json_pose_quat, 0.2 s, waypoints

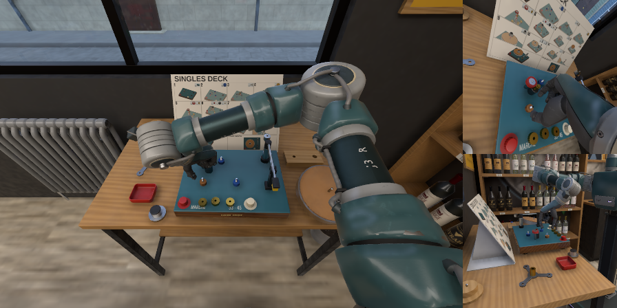R 497 -21 917, 1 -1 -100, 72 -69 1, 22, tips 15 21 124, 15 73 126, 6 43 74, -10 40 66, -21 40 59. Base. Camera 131 -23 1344, 68 -18 -71, -26 -97 0
{"arm": {"position": [0.497, -0.021, 0.917], "rotation": [0.005, 0.920, 0.393, 0.004], "gripper": 0.022, "thumb": [0.015, 0.021, 0.124], "index": [0.015, 0.073, 0.126], "middle": [0.006, 0.043, 0.074], "ring": [-0.010, 0.040, 0.066], "little": [-0.021, 0.040, 0.059]}, "base": [0.000, 0.000, 0.000]}

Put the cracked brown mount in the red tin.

{"arm": {"position": [0.492, -0.026, 0.900], "rotation": [0.004, 0.924, 0.381, -0.002], "gripper": 0.021}}
